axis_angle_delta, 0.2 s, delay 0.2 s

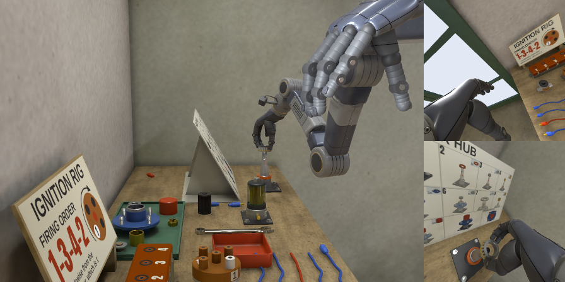R 185 -653 159, 0 0 -100, 38 -92 0, 39, tips 15 18 124, 24 73 125, 6 72 125, -10 43 56, -22 42 51. L 426 410 411, 0 0 -100, -100 0 0, 96, tips 15 12 123, 21 -106 124, 4 -106 125, -13 -107 122, -28 -104 102. Base. Camera 702 902 461, -20 -96 -17, -98 21 0

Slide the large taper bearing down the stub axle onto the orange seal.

right position: 0.0 0.0 -3.5; rotation: 0.65 0.68 0.35 0.1; gripper: 2.5; thumb: 0.1 1.3 -0.2; index: -0.1 -0.5 -0.1; middle: 0.0 -0.4 -0.1; ring: 0.0 0.0 0.0; little: 0.0 0.0 0.0
left position: 0.0 0.0 0.0
base: 0.0 0.0 0.0
